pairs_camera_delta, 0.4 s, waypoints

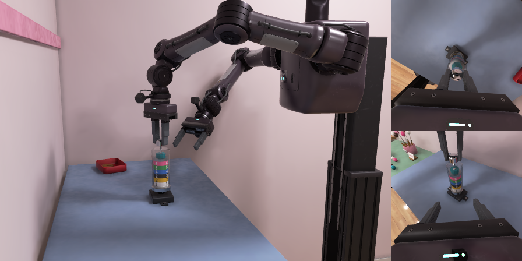R -34 51 1339, -45 69 -57, -84 -10 53, 80. L -114 32 1208, 0 98 18, -73 -13 67, 30. Base. Camera 452, 1 -98 -18

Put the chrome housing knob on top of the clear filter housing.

R: position x=+0 y=+0 z=+0 | L: position x=-1 y=+9 z=+2 rotation rx=-0.2 ry=+21.7 rz=+4.1 grip=-30
